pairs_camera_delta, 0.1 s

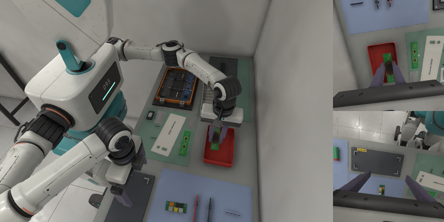R -97 220 633, 7 66 75, 25 -74 63, 128. L 190 107 769, 5 66 75, -97 -15 20, 27. Base. Camera 1519, -6 -66 -75

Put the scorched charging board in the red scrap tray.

R: position x=+0 y=+0 z=+0 rotation rx=+0.1 ry=+0.0 rz=+0.0 | L: position x=+5 y=+6 z=+0 rotation rx=-0.4 ry=+0.3 rz=-0.2 grip=-27 | base forward=+0 left=+0 turn_left=+0.0
